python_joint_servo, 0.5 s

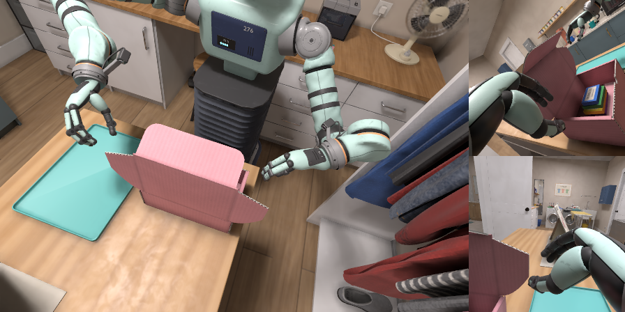R joints 100 68 -82 104 46 -36 127, 658 -95 1034, 33 68 -66, 94 -17 29, 35, tips 13 16 104, 17 63 105, 3 63 105. L joints 45 38 19 101 113 -105 15, 562 260 1002, 20 -46 -87, -65 61 -47, 34, tips 13 -16 104, 18 -62 106, 3 -62 105. Torso joints 171. Base. Camera 876 224 1439, -59 -11 -80, -36 92 14
right.servo_j([1.744, 1.184, -1.434, 1.808, 0.799, -0.620, 2.209])
right.gripper.move(0.035)
right.move_thumb(0.013, 0.016, 0.104)
right.move_index(0.017, 0.063, 0.105)
right.move_middle(0.003, 0.063, 0.105)
left.servo_j([0.786, 0.670, 0.329, 1.770, 1.965, -1.831, 0.268])
left.gripper.move(0.034)
left.move_thumb(0.013, -0.016, 0.104)
left.move_index(0.018, -0.062, 0.106)
left.move_middle(0.003, -0.062, 0.105)
torso.move(0.171)
base.move(0.000, 0.000, 0.000)

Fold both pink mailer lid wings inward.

right.servo_j([1.758, 1.148, -1.461, 1.736, 0.848, -0.562, 2.153])
right.gripper.move(0.034)
right.move_thumb(0.013, 0.015, 0.104)
left.servo_j([0.770, 0.679, 0.382, 1.807, 1.801, -1.721, 0.565])
left.move_middle(0.004, -0.061, 0.105)
